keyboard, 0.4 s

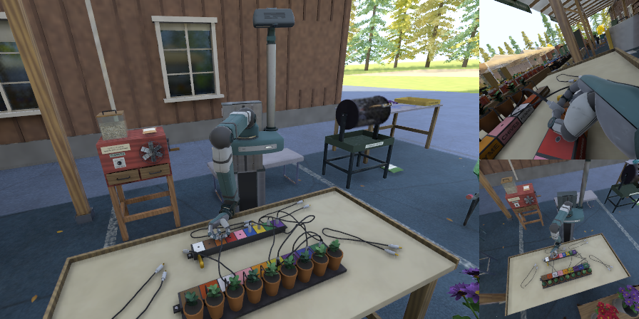R -106 663 780, 31 34 -89, -93 -11 -36, 1, tips 19 35 106, 18 57 108, 6 45 62. Base. Camera 712, -2 37 93, 100 5 0

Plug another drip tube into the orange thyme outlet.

> a6 f3 w10 e1 x1 thumb 1 6 -4 index 1 -5 -4 middle 0 0 1
